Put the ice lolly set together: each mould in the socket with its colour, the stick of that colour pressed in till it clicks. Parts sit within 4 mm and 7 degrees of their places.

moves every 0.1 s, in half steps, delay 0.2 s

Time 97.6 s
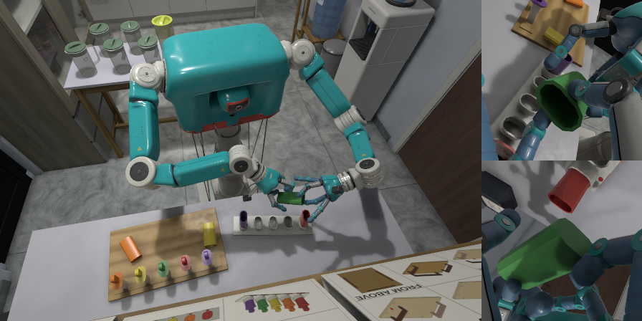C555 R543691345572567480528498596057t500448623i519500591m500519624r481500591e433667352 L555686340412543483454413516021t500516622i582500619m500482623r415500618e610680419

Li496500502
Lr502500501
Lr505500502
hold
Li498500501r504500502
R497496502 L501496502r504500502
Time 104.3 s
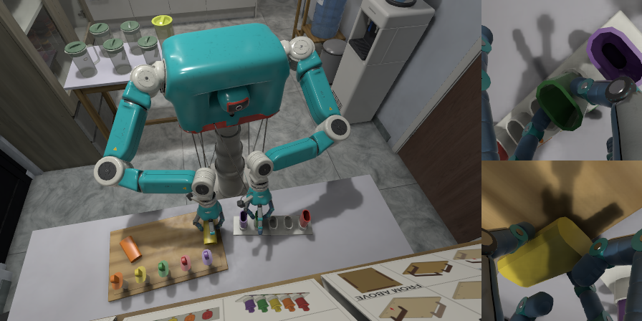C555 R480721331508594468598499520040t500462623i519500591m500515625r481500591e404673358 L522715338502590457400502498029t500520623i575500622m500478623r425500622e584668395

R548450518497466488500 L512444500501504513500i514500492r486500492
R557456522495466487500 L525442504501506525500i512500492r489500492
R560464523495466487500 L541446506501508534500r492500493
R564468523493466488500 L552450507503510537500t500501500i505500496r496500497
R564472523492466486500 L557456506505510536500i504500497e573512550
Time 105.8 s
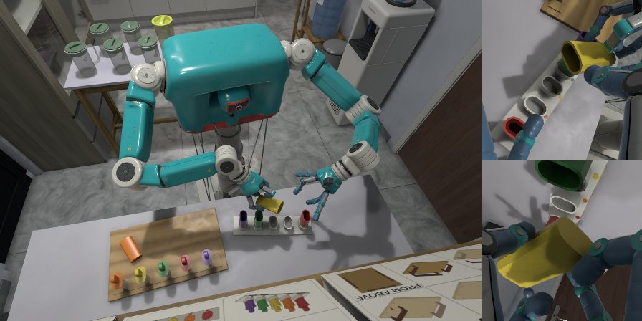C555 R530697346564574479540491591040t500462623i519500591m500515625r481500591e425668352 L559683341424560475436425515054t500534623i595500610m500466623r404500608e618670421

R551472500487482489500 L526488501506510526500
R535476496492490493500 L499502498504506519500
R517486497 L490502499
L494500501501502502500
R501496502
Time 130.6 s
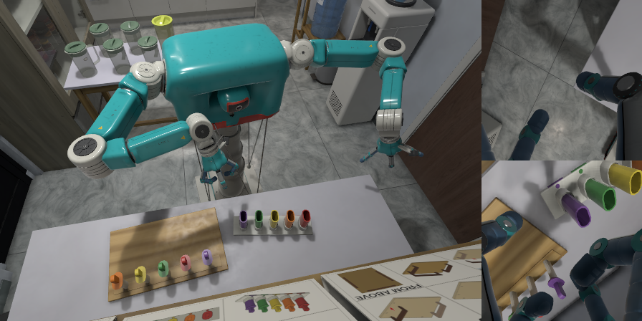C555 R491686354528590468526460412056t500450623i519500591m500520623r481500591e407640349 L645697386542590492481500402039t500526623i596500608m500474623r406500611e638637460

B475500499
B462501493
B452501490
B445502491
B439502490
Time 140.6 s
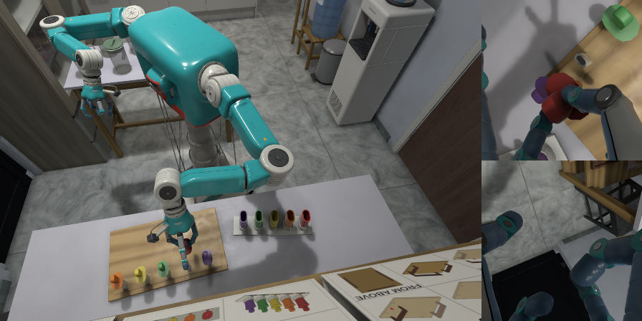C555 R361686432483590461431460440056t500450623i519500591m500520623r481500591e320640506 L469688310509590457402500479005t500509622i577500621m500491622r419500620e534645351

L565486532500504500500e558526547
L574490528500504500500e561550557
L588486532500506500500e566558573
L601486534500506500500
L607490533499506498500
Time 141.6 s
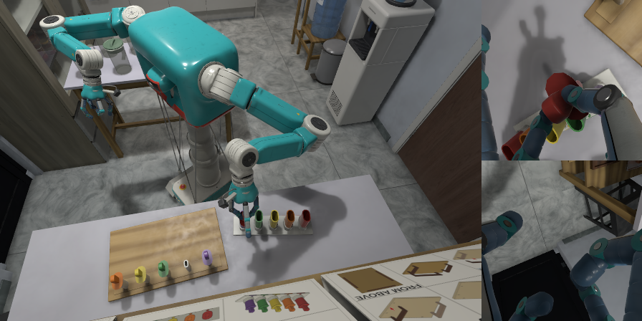C555 R361686433483590461431460440056t500450623i519500591m500520623r481500591e320639506 L514684326505591458401500488005t500509622i577500621m500491622r419500620e566661393

L605498525499506498500
L605500522500506500500e505522580
L605502522500506500500e494538569
L604506523500506500500e492528558
L600508521500506500500e495514551
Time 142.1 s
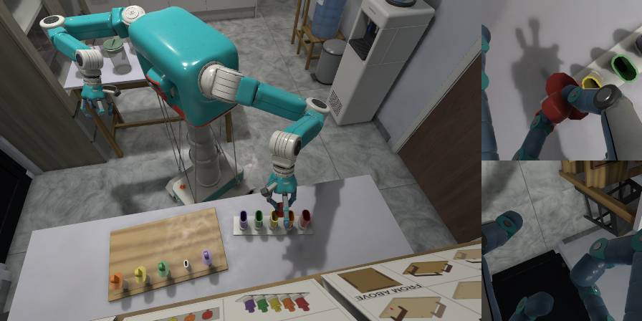C555 R361686433483590461431460440056t500450623i519500591m500520623r481500591e320639506 L545684334502590457400499495005t500509622i577500621m500491622r419500620e569667417

L586510517499506498500e490522534
L558516512e486530515
L532516507e490522506
hold
L503498501
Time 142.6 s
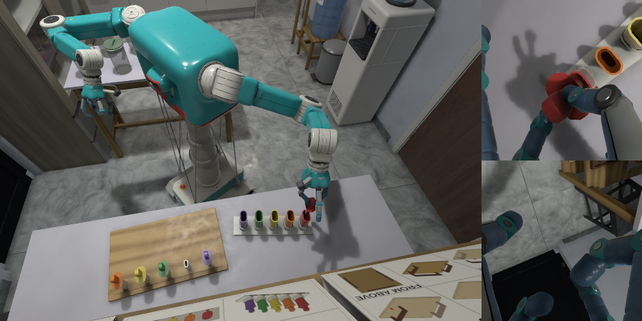C555 R361686433483590461431460440056t500450623i519500591m500520623r481500591e320639506 L563687338500590457400499499005t500509622i577500621m500491622r419500620e566673425

L500498500
hold
hold
L498510501502502499500
L498526501
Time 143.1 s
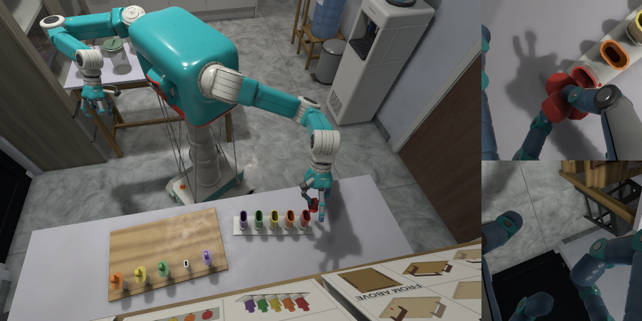C555 R361686433483590461431460440056t500450623i519500591m500520623r481500591e320639506 L564688338501590457400500499005t500509622i577500621m500491622r419500620e566673425

L497540499501502497500
L497546499501502497500
L497548499
L498548501
L501544502
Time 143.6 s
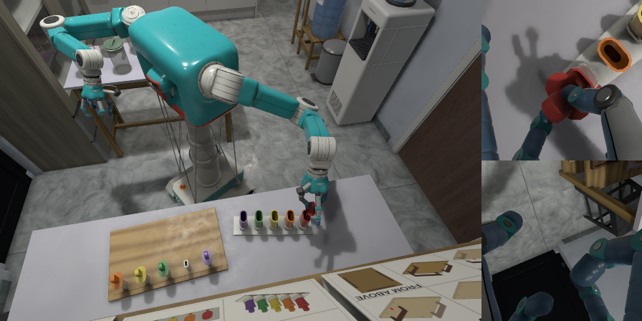C555 R361686433483590461431460440056t500450623i519500591m500520623r481500591e320639506 L563697338501591458400502501005t500509622i577500621m500491622r419500620e564678427

L501540502500500500500e484524509
L501538502e485524506
L500532500
L501526502
L501520502
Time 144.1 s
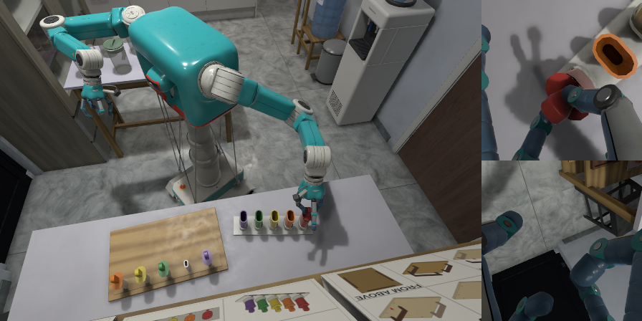C555 R361686433483590461431460440056t500450623i519500591m500520623r481500591e320640506 L563707338501591458400502501005t500509622i577500621m500491622r419500620e561683429

L500516500
hold
hold
L500502500
L500490500
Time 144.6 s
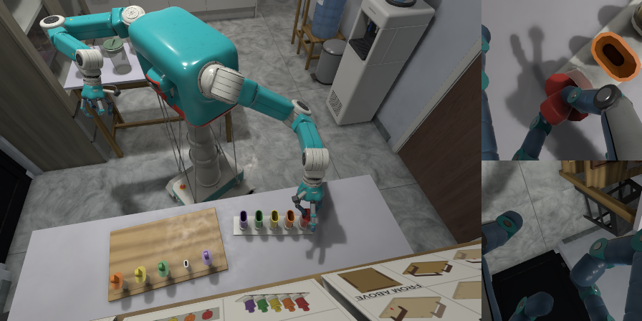C555 R361686433483590461431460440056t500450623i519500591m500520623r481500591e320639506 L563708338502590457400502501005t500508622i577500621m500490622r419500620e560683429

L502482499
L500476500
L501482502
hold
hold
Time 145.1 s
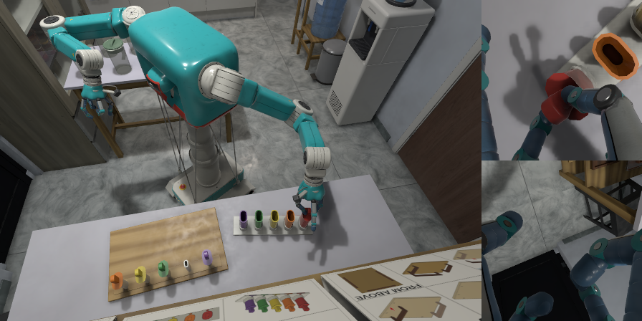C555 R361686433483590461431460440056t500450623i519500591m500520623r481500591e320639506 L563705338501591458400502501005t500509622i577500621m500490622r419500620e562681429

hold
R500498500 L498504501
L500512500
L500516500
L500512500
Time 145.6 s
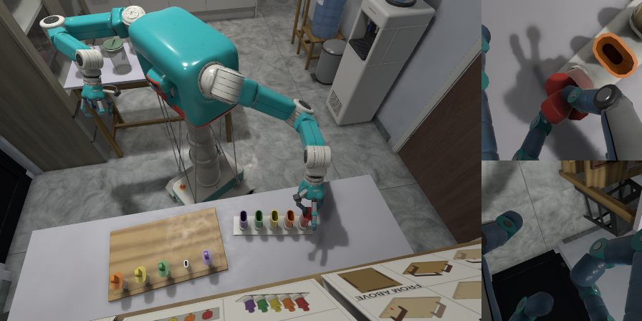C555 R361686432483590461431460440056t500450623i519500591m500520623r481500591e320639506 L563706338501591458400502501005t500509622i577500621m500490622r419500620e561681429

L500506500
hold
hold
L500498500t500486491i499500500m500522486r498500499
Lt500501500i499500500m500501500r499500500
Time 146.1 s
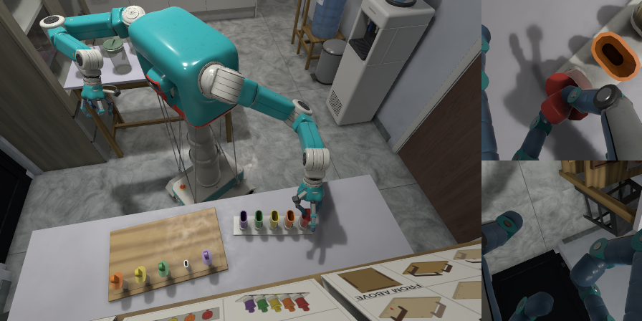C555 R361686433483590461431460440056t500450623i519500591m500520623r481500591e320639506 L563708338502591458400502501005t500508622i577500621m500490622r419500620e561682429

Lt500501500i501500500m500499500
L500496500t500502500i501500500m500497500
L500486500t500502499m500497499r501500500
L500472500t500508500i505500497m500492500r496500497e503494494
L492456498t500514500i511500493m500487500r490500493
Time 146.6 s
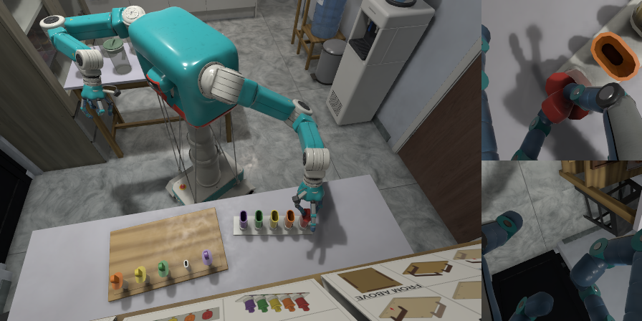C555 R361686432483590461431460440056t500450623i519500591m500520623r481500591e320639506 L563708338501591458400502501011t500512622i577500621m500487623r419500620e561681429

L474450492500498500500t500512501i511500493r489500492
L444456484i513500491r490500492
L417468477501496502500i510500493r493500494
L403478473503496501500i508500494r495500496e496508438
L400484470503496501500
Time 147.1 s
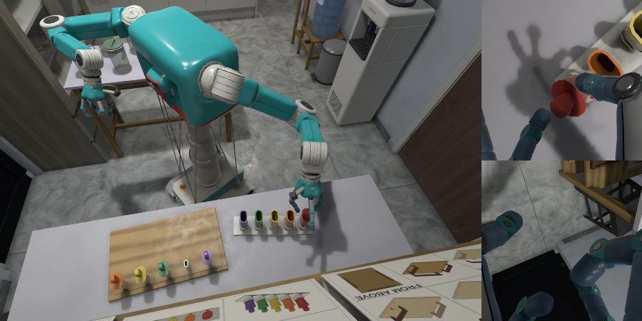C555 R361686433483590461431460440056t500450623i519500591m500520623r481500591e320639506 L555697335502591458400502499037t500525623i590500613m500475623r408500612e563679422

L400486470500494500500r498500499e499490427
L398488472500494500500e502476425
L399490473501496502500e501462418
L398492472501496502500e495460412
L398494472501496502500e488454408
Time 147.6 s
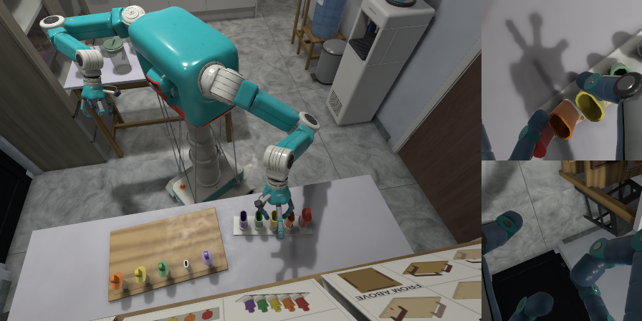C555 R361686432483590461431460440056t500450623i519500591m500520623r481500591e320639506 L525694327504591459400502494038t500526623i596500609m500474623r403500608e563675401

L398494472501496502500e479450404
L401496472501496502500e465460405
L399496473501496502500
L398496472501496502500
L398496472501496502500
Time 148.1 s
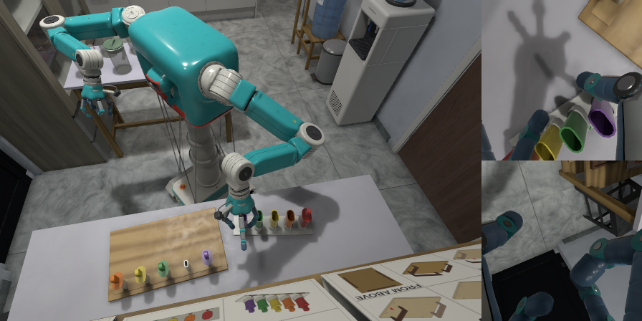C555 R361686432483590461431460440056t500450623i519500591m500520623r481500591e320639506 L497693319505592460401501490038t500526623i596500609m500474623r404500609e555664375

L398496472501496502500
L399496473501496502500e422454421
L400496475501496502500e422450430
L403496473501496502500e412486440
L401498472501496502500
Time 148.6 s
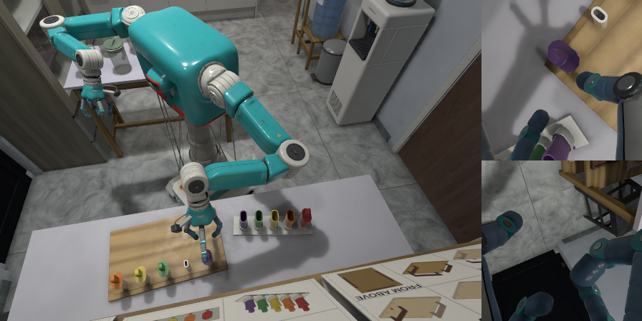C555 R361686432483590461431460440056t500450623i519500591m500520623r481500591e320639506 L470693311507592461401501485038t500526623i596500609m500474623r404500609e535653352

L396500473501496502500
L394498474501496502500e393518463
L397496474e395508471
L399496473498496501500e393510479
L397500474
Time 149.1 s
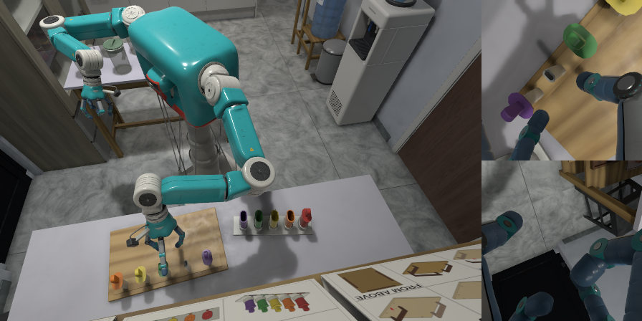C555 R361686432483590461431460440056t500450623i519500591m500520623r481500591e320639506 L443693303508593463402501481038t500526623i596500609m500474623r404500609e507658341

L396500473501496502500
L399502473501496502500
L404504475498496501500
L411506475498496501500
L434510483
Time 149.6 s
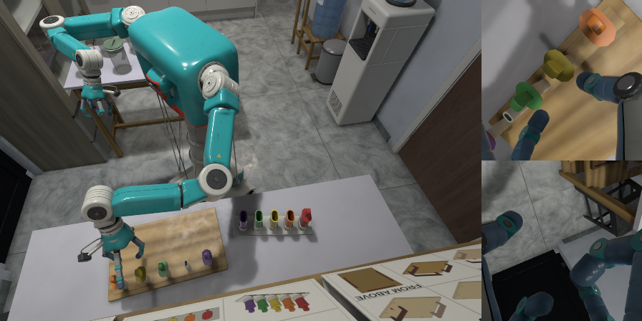C555 R361686432483590461431460440056t500450623i519500591m500520623r481500591e320639506 L418694296509593464403501477038t500526623i596500609m500474623r404500609e477658340

L460514491
L484510496
hold
hold
hold
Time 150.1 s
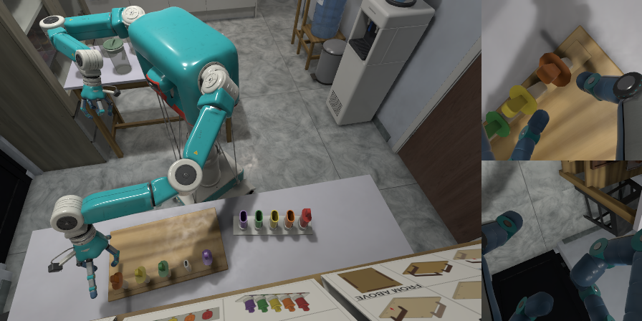C555 R361686432483590461431460440056t500450623i519500591m500520623r481500591e320639506 L406697292509593464403500476038t500526623i596500609m500474623r404500609e465657342

hold
hold
L510508494500498500500t500495500m500504500
L520518486
L523530480499500503500t500495500m500504500
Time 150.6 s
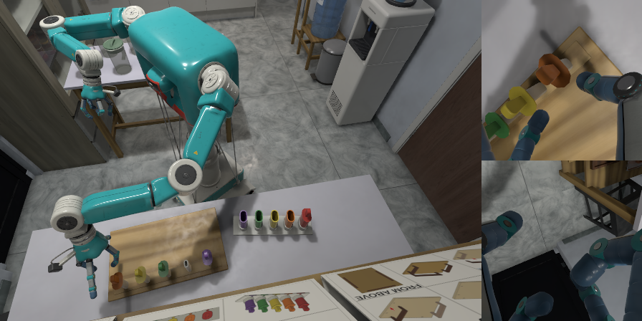C555 R361686432483590461431460440056t500450623i519500591m500520623r481500591e320639506 L406698292509593464403500476038t500526623i596500609m500474623r404500609e466657342

L520536479499500503500t500495500m500504500
L515538482t500495500m500504500
L508532486t500495500m500504500
L504524491t500495500m500504500
L503516494t500495500m500504500
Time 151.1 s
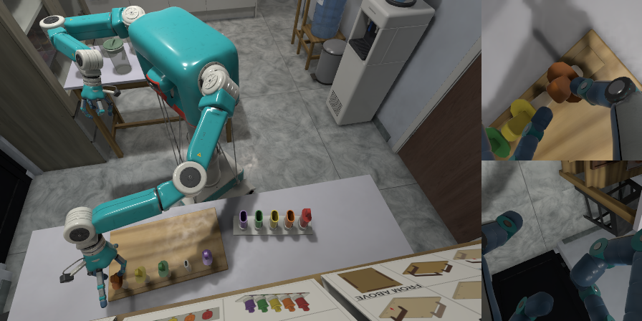C555 R361686432483590461431460440056t500450623i519500591m500520623r481500591e320639506 L410708286509593464403499475023t500517623i596500609m500481623r404500609e468661343

L502508499t500495500m500504500
Lt500495500m500505500
L501498502t500495500m500505500
Lt500495500m500505500
Lt500495497m500508496
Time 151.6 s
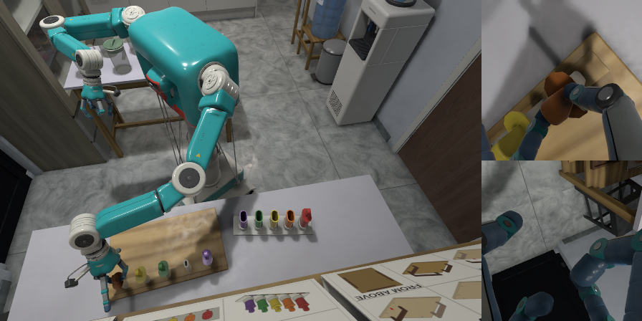C555 R361686432483590461431460440056t500450623i519500591m500520623r481500591e320639506 L411710286509593464403499475010t500510623i596500609m500486623r404500609e467662343

Lt500484489i496500503m500523484r502500502
Lt500475480i495500504m500535470r505500504
Lt500473477i495500504m500536466r506500505
L501492502i495500504m500536467r506500504
L501480502i495500504r505500504
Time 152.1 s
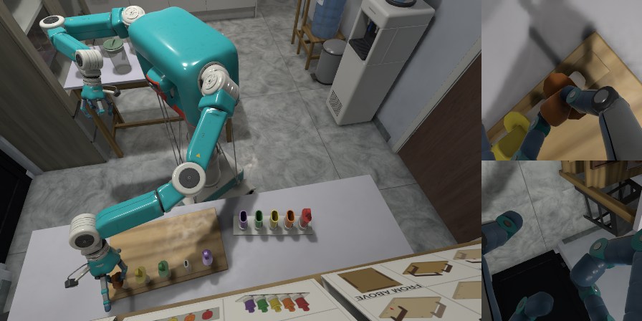C555 R361686432483590461431460439056t500450623i519500591m500520623r481500591e320639506 L411711286509593464403499475005t500507622i592500612m500488622r408500612e467662343

L503462501t500474479i494500504r506500504
L501440502i494500504r506500504
L502426508i494500504r506500504e506478494
L508434537500502500500i494500503r506500503
L519454568i494500503
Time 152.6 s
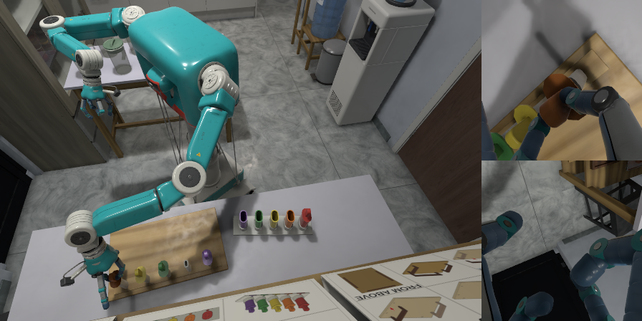C555 R361686432483590461431460440056t500450623i519500591m500520623r481500591e320639506 L411699286508593464403499475005t500507622i584500618m500488622r416500618e468657342

L544470579500504500500
L568480576i495500502r504500502
L588486567502504499500
L597488559502504499500
L602488552502504499500
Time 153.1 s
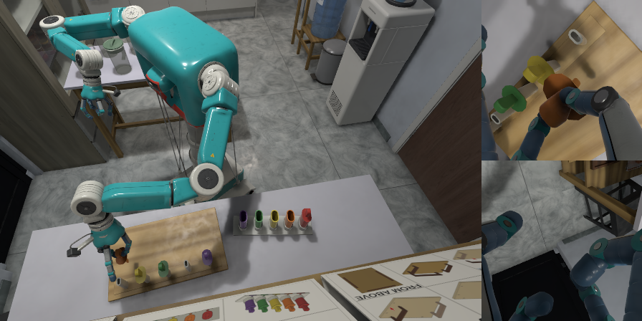C555 R361686432483590461431461439056t500450623i519500591m500520623r481500591e320639506 L423692304507593463402499479005t500507622i576500621m500488622r422500621e488659339

L605490545503504501500
L608490539503504501500
L608490534502504499500
L603490530502504499500
L599492528
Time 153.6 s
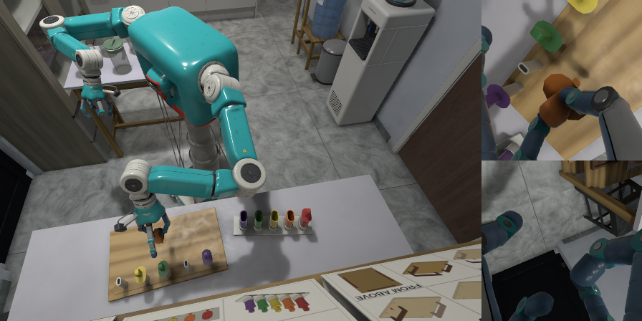C555 R361686432483590461431461439056t500450623i519500591m500520623r481500591e320639506 L448689315505593463402499482005t500507622i575500622m500488622r424500622e519653343

L586492524502502499500
Re500498500 L569494520502504499500e567450544
L560494516e557500543
Re500506500 L563496517500504500500e557544546
L583494519500504500500e566564561
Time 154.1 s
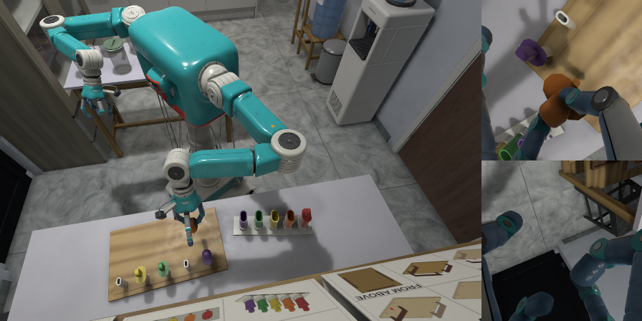C555 R361686432483590461431461439056t500450623i519500591m500520623r481500591e320639506 L471688322504593463401499487005t500507622i575500622m500488622r424500622e541640355

L599494523e573560578
L608490523500502500500e572554592
L610492522499504498500e567546600
L612492521499504498500e561532605
L610492522499504498500
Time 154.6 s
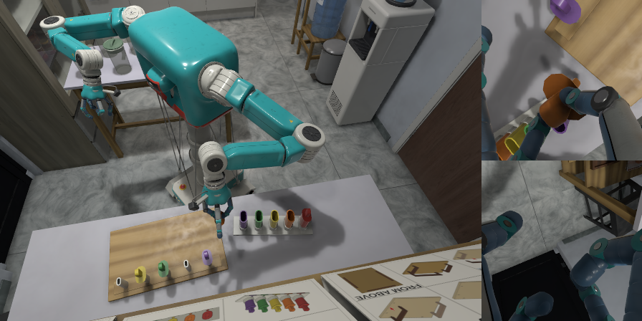C555 R361686432483590461431460439056t500450623i519500591m500520623r481500591e320640506 L497687328503593463400499490005t500507622i575500622m500488622r424500622e559656377

L610494522499504498500
L610496522500506500500
L609496520
L609498520499504498500
L606500519499504498500e502526580
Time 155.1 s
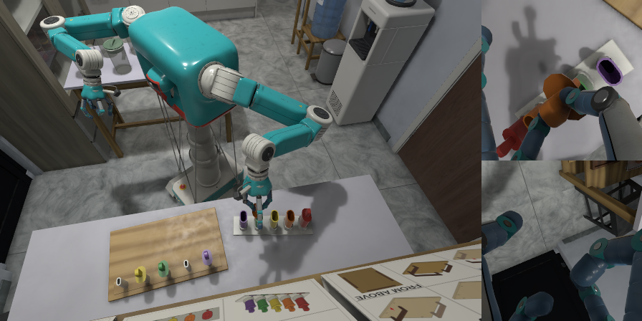C555 R361686432483590461431460439056t500450623i519500591m500520623r481500591e320640506 L526685334501593463400499495005t500507622i575500622m500488622r424500622e569662406

L598504517500504500500e493534560
L573510513500504500500e492526542
L547514510
L524508505
hold
